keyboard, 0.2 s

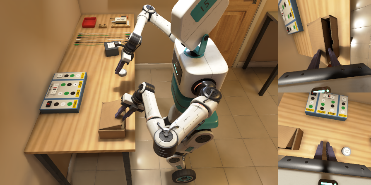R -147 807 959, -46 89 -2, -3 0 100, 14. L -111 872 641, -56 83 -1, 83 56 2, 34. Base. Camera 990, 0 73 69, 100 1 0

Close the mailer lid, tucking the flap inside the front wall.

R> d1 f1 w9 i1 q2 z26 L> d1 l3 z22
